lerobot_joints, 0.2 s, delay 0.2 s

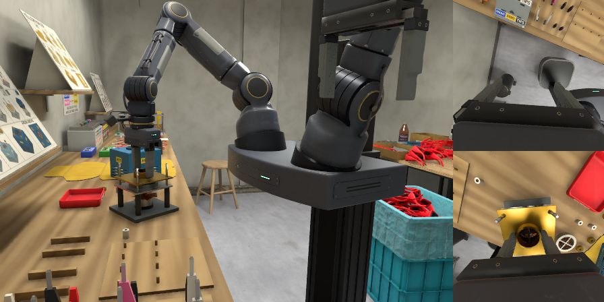R joints 14 41 24 111 -52 46 29, 427 -171 117, 0 0 -100, 31 -95 0, 51. L joints 4 -6 -25 102 -21 75 -24, 299 439 343, 0 0 -100, 0 -100 0, 110. Torso joints 582. Base. Camera 654 744 337, -46 -87 -17, -88 47 2
{"right_j1.pos": 13.6, "right_j2.pos": 40.7, "right_j3.pos": 23.5, "right_j4.pos": 111.3, "right_j5.pos": -52.5, "right_j6.pos": 46.3, "right_j7.pos": 29.4, "right_grip.pos": 47, "left_j1.pos": 3.7, "left_j2.pos": -6.2, "left_j3.pos": -24.6, "left_j4.pos": 102.2, "left_j5.pos": -20.9, "left_j6.pos": 74.6, "left_j7.pos": -24.3, "left_grip.pos": 100, "t1.pos": 582.4, "forward.pos": 0.0, "left.pos": 0.0, "turn_left.pos": 0.0}

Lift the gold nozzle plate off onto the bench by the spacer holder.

{"right_j1.pos": 13.7, "right_j2.pos": 38.1, "right_j3.pos": 25.1, "right_j4.pos": 111.1, "right_j5.pos": -49.8, "right_j6.pos": 48.7, "right_j7.pos": 27.6, "right_grip.pos": 36, "left_j1.pos": 3.7, "left_j2.pos": -6.3, "left_j3.pos": -24.6, "left_j4.pos": 102.2, "left_j5.pos": -21.0, "left_j6.pos": 74.6, "left_j7.pos": -24.3, "left_grip.pos": 100, "t1.pos": 582.4, "forward.pos": 0.0, "left.pos": 0.0, "turn_left.pos": 0.0}
